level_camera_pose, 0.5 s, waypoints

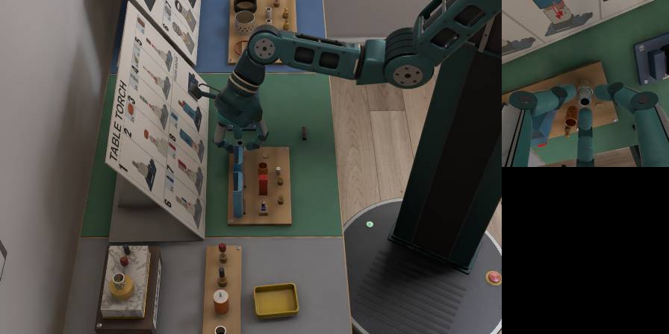R -39 1140 927, 0 100 0, 77 0 64, 27, tips 0 -22 153, 19 11 152, -19 11 152. Base. Camera 1209, -1 80 60, 100 1 0
R490785482500600500577500564027t500500500i500500500m500500500 B500500500

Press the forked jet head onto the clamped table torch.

R490787482500600500576500564027t500499500
